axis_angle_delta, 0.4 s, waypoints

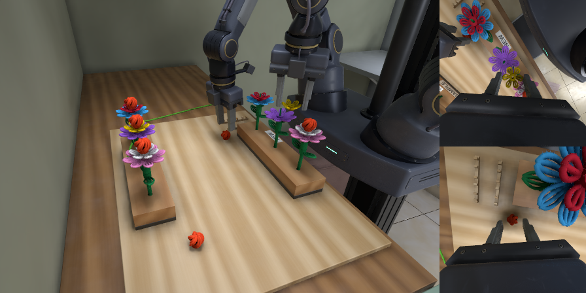R 390 -152 66, -12 -3 -99, -25 97 0, 43. L 308 31 194, -8 -9 -99, -76 64 0, 47. Base. Camera 681 511 432, -32 -79 -53, -93 37 2

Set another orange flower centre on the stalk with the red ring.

right position: -0.1 -0.2 -3.3
left position: 0.2 -3.1 -0.4; gripper: 4.7
base: 0.0 0.0 0.0
